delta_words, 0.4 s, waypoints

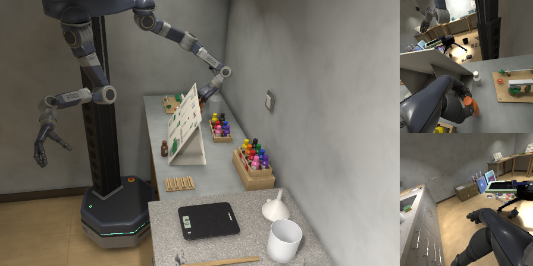R -513 827 1079, 65 64 -41, -53 0 -85, 96, tips 15 -12 123, 21 106 124, 4 106 125, -13 107 122, -28 104 102. L 60 938 1826, -20 95 26, 80 0 61, 15, tips 15 -31 124, 24 -61 125, 6 -61 125, -10 -42 57, -21 -41 51. Base. Camera 1067, 3 54 84, 100 -6 0

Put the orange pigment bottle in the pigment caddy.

R right 0 tipaway 0t500500500 L right 14 up 24 near 18 tipnear 1 ccw 18 tipright 1 close 15t501486496i499507498m500507497r500500500l500500500 B500500500
